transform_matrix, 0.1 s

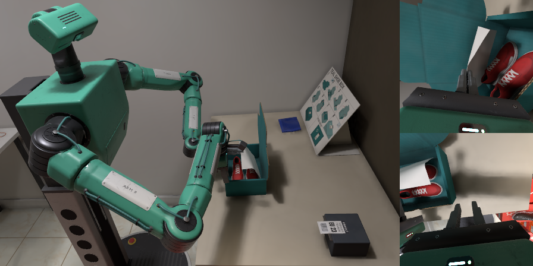R 512 4 157, 13 0 -99, 3 -100 0, 25. L 568 180 141, 96 13 -26, -26 -3 -97, 2. Base. Camera 583 -860 940, -14 82 -55, 99 9 -12
right matrix: 0.991 0.035 0.130 0.512 0.035 -0.999 0.002 0.004 0.130 0.002 -0.991 0.157; gripper: 0.025
left matrix: 0.135 -0.257 0.957 0.568 -0.991 -0.028 0.132 0.180 -0.007 -0.966 -0.258 0.141; gripper: 0.002
base: 0.000 0.000 0.000

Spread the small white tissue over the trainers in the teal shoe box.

right matrix: 0.991 0.035 0.131 0.511 0.035 -0.999 0.002 0.005 0.131 0.003 -0.991 0.157
left matrix: 0.134 -0.354 0.926 0.552 -0.991 -0.041 0.128 0.180 -0.007 -0.934 -0.356 0.122; gripper: 0.000
